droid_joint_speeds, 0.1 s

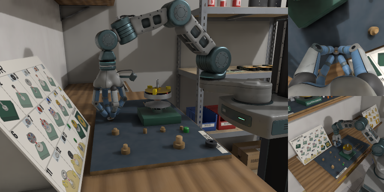R joints 45 -53 39 77 0 64 -7, 638 -53 909, 0 0 -100, 96 26 0, 24, tips 0 -22 157, 22 0 158, 0 22 158, -21 0 158. Torso joints 573. Base. Camera 693 725 1154, -23 -94 -24, -97 24 -2

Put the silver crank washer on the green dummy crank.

[0.01, -0.01, 0.07, 0.04, 0.00, -0.12, 0.00, 0.85, 0.000, 0.000, 0.000, 0.000, 0.000, 0.000, 0.000, 0.000, 0.000, 0.000, 0.000, 0.000, 0.000, 0.000, 0.000, 0.00]
